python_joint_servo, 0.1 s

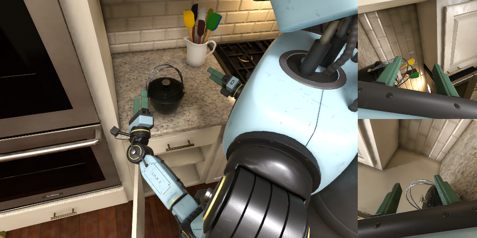R joints -45 -5 22 128 -32 15 -79, 290 -365 1116, 98 -17 9, -2 -55 -84, 64. L joints 2 -7 -20 86 -66 39 -51, 448 -80 1122, 55 -77 32, -52 -1 86, 61. Torso joints 506. Camera 73 358 1678, 28 -58 -76, -87 -50 6
right.servo_j([-0.781, -0.086, 0.378, 2.233, -0.557, 0.255, -1.384])
right.gripper.move(0.064)
left.servo_j([0.028, -0.130, -0.347, 1.494, -1.144, 0.676, -0.884])
left.gripper.move(0.061)
torso.move(0.506)

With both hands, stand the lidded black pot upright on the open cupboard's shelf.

right.servo_j([-0.744, -0.157, 0.353, 2.178, -0.467, 0.249, -1.462])
left.servo_j([-0.003, -0.189, -0.340, 1.448, -1.148, 0.607, -0.897])
